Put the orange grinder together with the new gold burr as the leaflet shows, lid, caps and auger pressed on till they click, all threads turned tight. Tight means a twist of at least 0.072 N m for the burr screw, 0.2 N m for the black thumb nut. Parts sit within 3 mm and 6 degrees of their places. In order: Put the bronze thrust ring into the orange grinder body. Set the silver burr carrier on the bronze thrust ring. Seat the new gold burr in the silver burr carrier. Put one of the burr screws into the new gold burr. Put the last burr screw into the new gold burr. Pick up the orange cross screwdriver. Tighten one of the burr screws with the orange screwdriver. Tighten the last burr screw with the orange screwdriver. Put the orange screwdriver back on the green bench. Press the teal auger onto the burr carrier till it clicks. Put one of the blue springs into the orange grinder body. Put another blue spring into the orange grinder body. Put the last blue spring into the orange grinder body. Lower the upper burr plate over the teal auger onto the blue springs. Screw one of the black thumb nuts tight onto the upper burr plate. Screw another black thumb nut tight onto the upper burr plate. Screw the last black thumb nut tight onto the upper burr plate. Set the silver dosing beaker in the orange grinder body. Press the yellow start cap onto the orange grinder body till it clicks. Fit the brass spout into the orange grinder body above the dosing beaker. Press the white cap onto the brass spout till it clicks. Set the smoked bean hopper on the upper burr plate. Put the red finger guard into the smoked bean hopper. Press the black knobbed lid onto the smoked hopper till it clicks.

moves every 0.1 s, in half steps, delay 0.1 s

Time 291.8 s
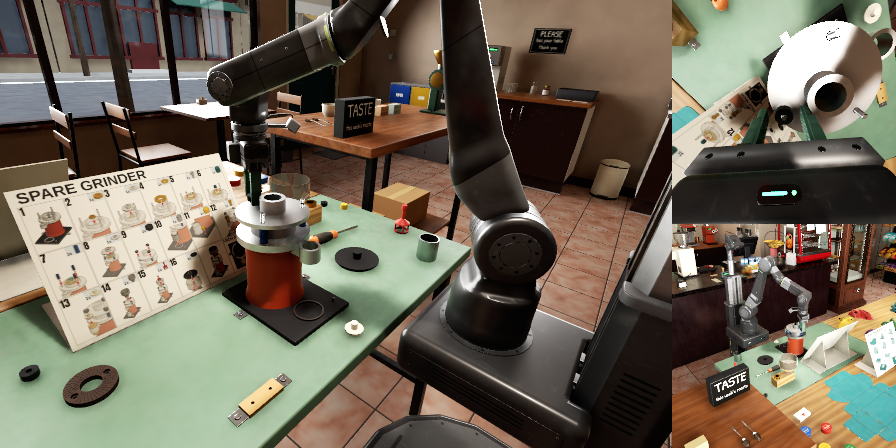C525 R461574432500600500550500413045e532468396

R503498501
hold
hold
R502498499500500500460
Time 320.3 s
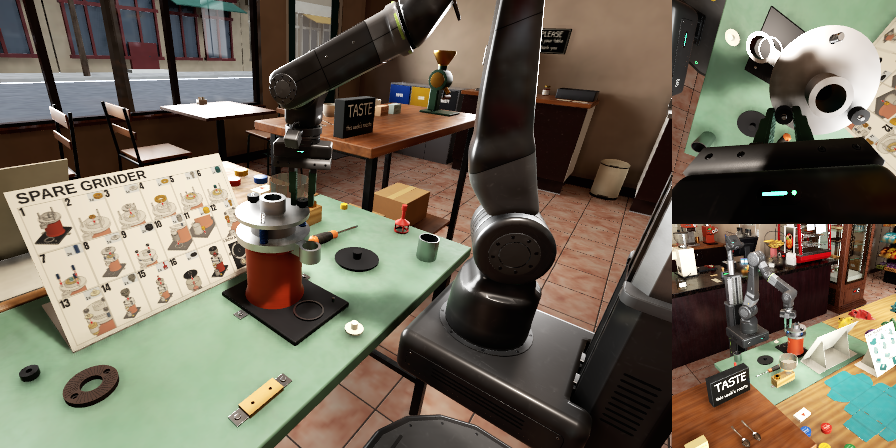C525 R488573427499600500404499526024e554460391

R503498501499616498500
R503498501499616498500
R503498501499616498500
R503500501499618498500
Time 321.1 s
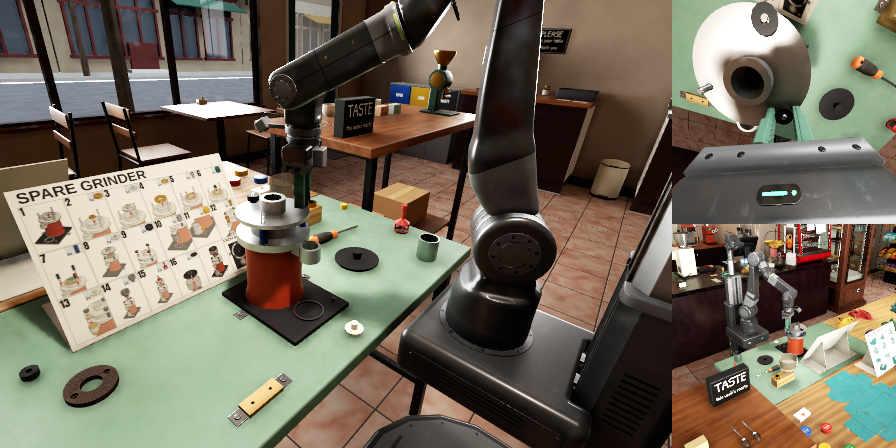C525 R488573427500600500546500589024e553460391

R502500499498618501500
R502500499498616501500
R502500499498616501500
R502500499498616501500
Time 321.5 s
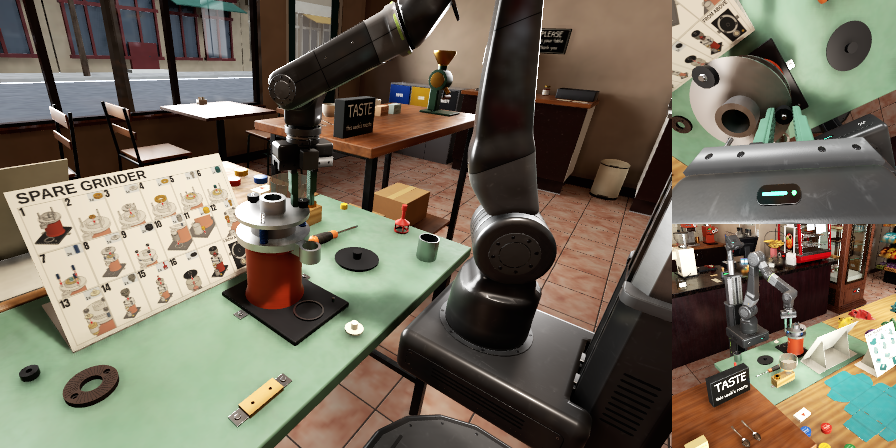C525 R488573427500600500595500531024e553460391

R502500499501618502500
R502500499501618502500
R502500499501616502500
R502500499501616502500
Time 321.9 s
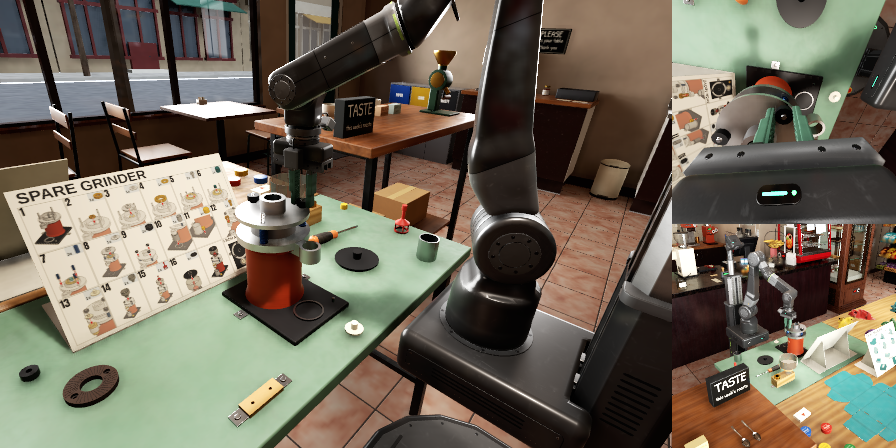C525 R488573427500600500583500445024e553460391

R502500499501616502500
R502500499501618502500
R502500499501590502500
R502500499500542500500
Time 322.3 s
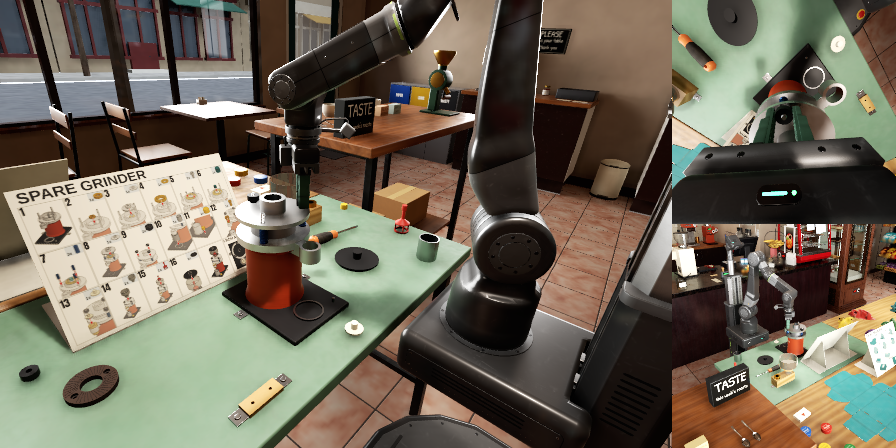C525 R488573427500600500510500400024e553460391

hold
hold
R502498499500500500510
R502498499500500500508
hold
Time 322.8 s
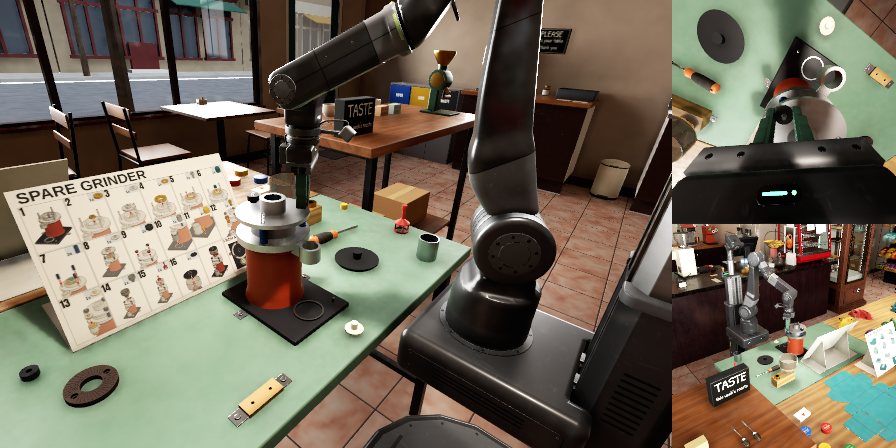C525 R488573427500600500491500400024e553460391

hold
R503500501500492500500
R501500502500450500500
R500500500501406502500
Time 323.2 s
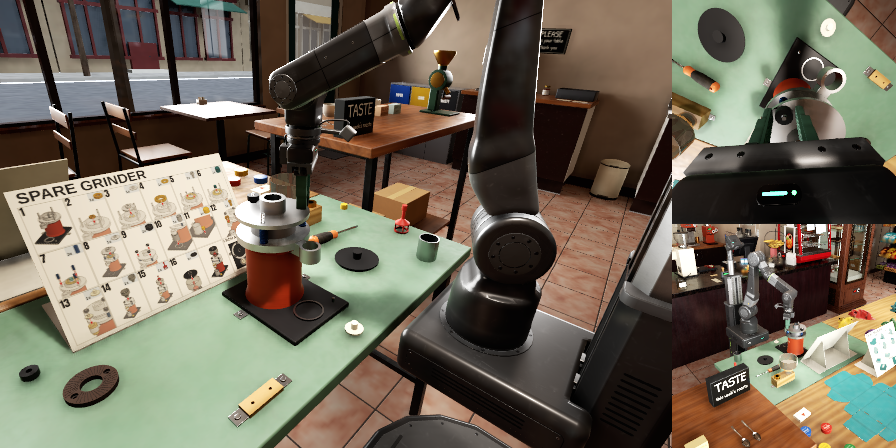C525 R488573427500600500499500400032e553460391

R502498499501388502500
R502498499500384500500
R502500499500384500500
R500500500500384500500
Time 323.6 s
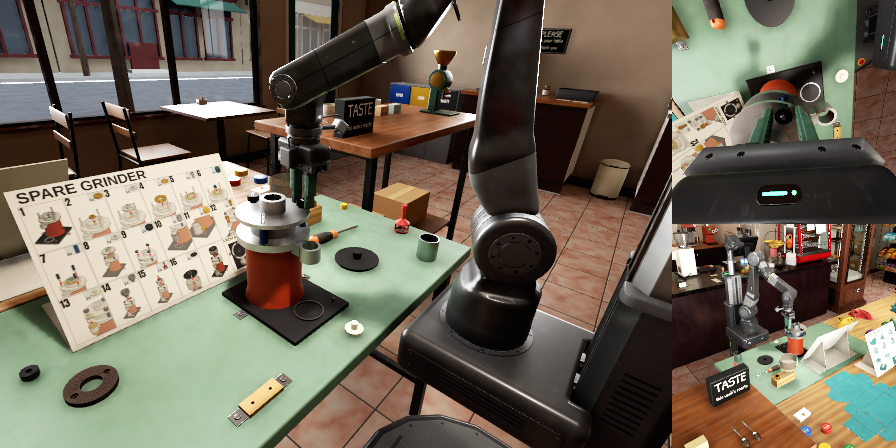C525 R488573427500600500574500433032e553460391

R502498499500382500500
R502500499500382500500
R502500499500384500500
R500500500500384500500
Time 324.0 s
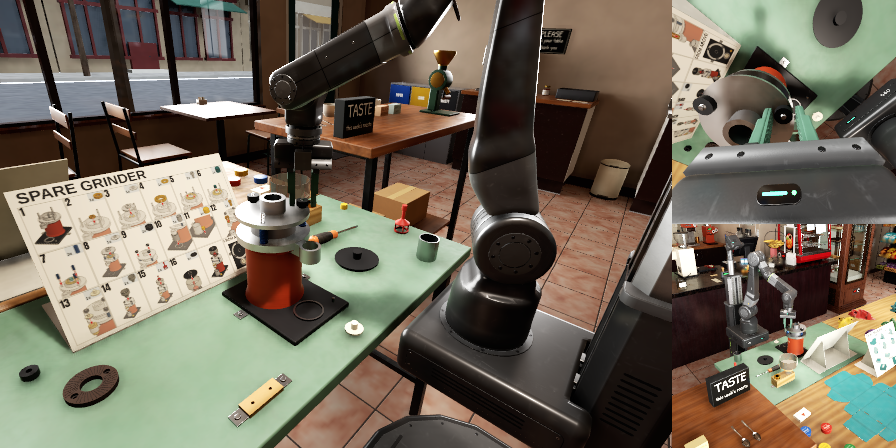C525 R488573427500600500596500526032e553460391

R500498500500384500500
R503498501500384500500
R503498501500384500500
R502500499500382500500
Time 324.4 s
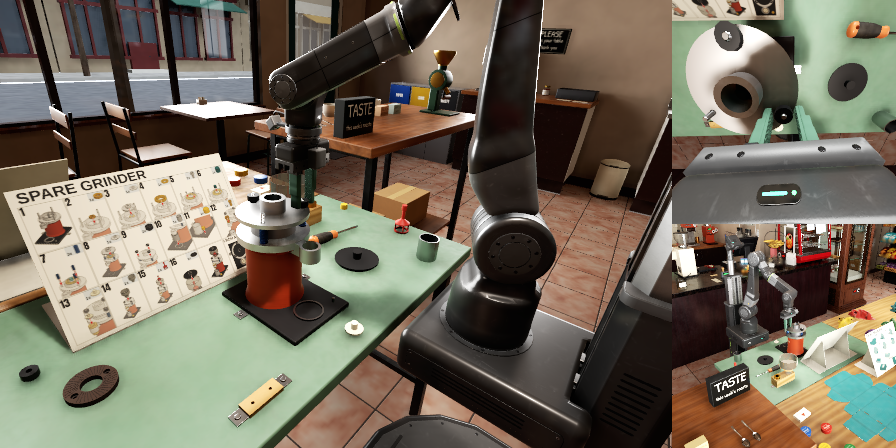C525 R488573427500600500550500586032e553460391

R500500500500382500500
R500500500500384500500
R502500499500384500500
R502498499500384500500
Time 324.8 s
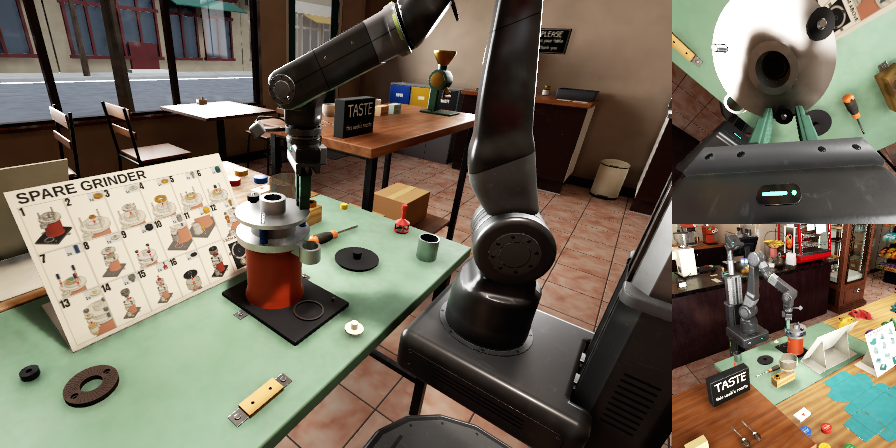C525 R488573427500600500454500589032e553460391

R502498499501384502500
R500500500501382502500
R503500501500382500500
R503498501500392500500
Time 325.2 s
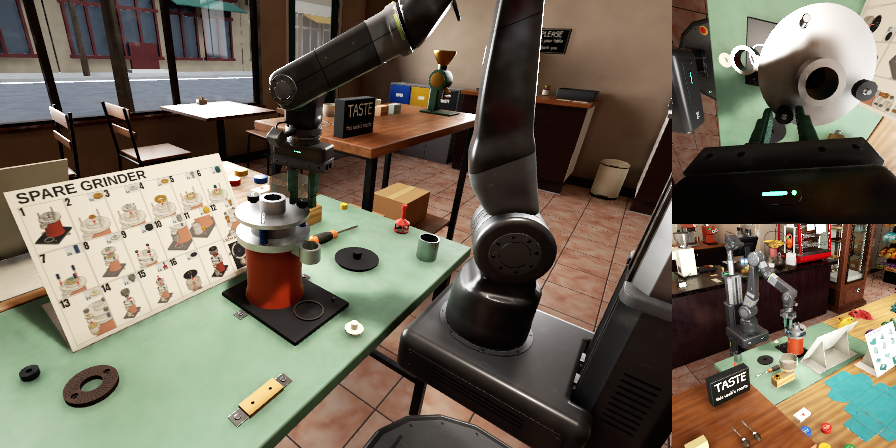C525 R488573427500600500405500530032e553460391

R502498499500434500500
R500500500500476500500
R500500500
hold
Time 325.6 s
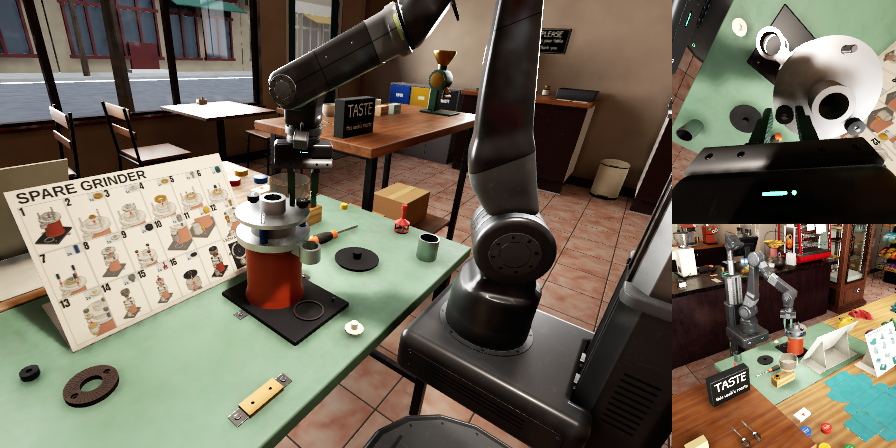C525 R488573427500600500401500489032e553460391

R502498499500502500468
hold
hold
hold
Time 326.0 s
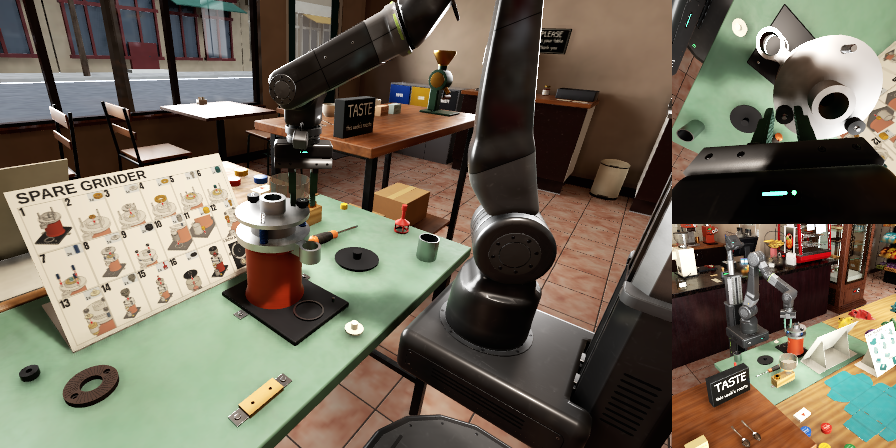C525 R488573427500600500401500490025e553460391

R503500501500508500500
R503500501500550500500
R502498499500594500500
R502498499500614500500
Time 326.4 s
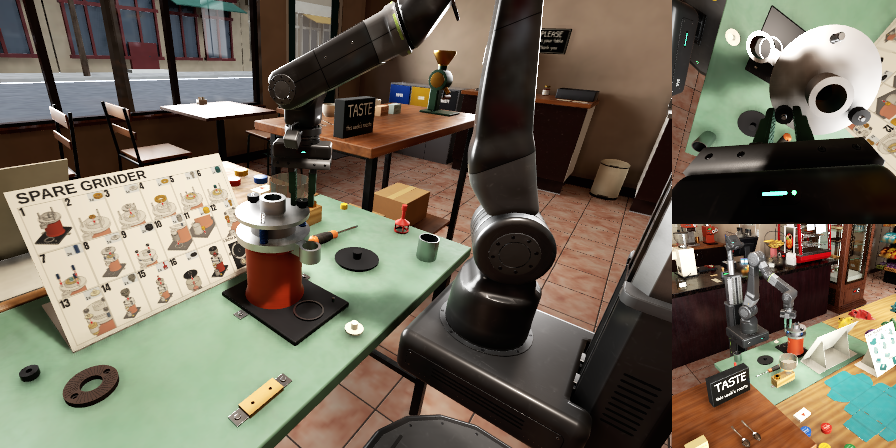C525 R488573427500600500401500516025e553460391

R502498499500616500500
R503498501500616500500
R503498501500618500500
R503498501500618500500
